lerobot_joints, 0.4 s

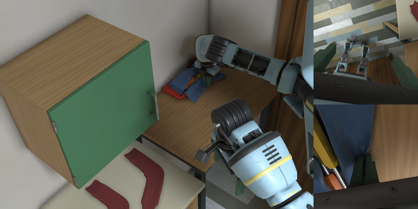R joints 110 55 128 65 65 52 40, 137 -791 14, -1 -3 -100, -49 87 -2, 3. L joints 118 1 -67 75 99 -116 79, 431 -31 414, -1 0 -100, 0 -100 0, 110. Torso joints 491. Base. Camera 747 514 1266, -19 -70 -69, -94 34 -8
{"right_j1.pos": 110.3, "right_j2.pos": 54.6, "right_j3.pos": 128.0, "right_j4.pos": 65.4, "right_j5.pos": 65.1, "right_j6.pos": 52.1, "right_j7.pos": 40.1, "right_grip.pos": 3, "left_j1.pos": 117.9, "left_j2.pos": 1.4, "left_j3.pos": -67.0, "left_j4.pos": 75.0, "left_j5.pos": 98.8, "left_j6.pos": -115.7, "left_j7.pos": 78.6, "left_grip.pos": 100, "t1.pos": 490.8, "forward.pos": 0.0, "left.pos": 0.0, "turn_left.pos": 0.0}

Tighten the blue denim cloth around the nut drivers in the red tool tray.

{"right_j1.pos": 111.0, "right_j2.pos": 54.4, "right_j3.pos": 127.0, "right_j4.pos": 65.6, "right_j5.pos": 65.1, "right_j6.pos": 52.5, "right_j7.pos": 40.1, "right_grip.pos": 0, "left_j1.pos": 117.9, "left_j2.pos": 1.4, "left_j3.pos": -67.0, "left_j4.pos": 75.0, "left_j5.pos": 98.8, "left_j6.pos": -115.7, "left_j7.pos": 78.6, "left_grip.pos": 100, "t1.pos": 490.8, "forward.pos": -0.2, "left.pos": 0.1, "turn_left.pos": 0.0}
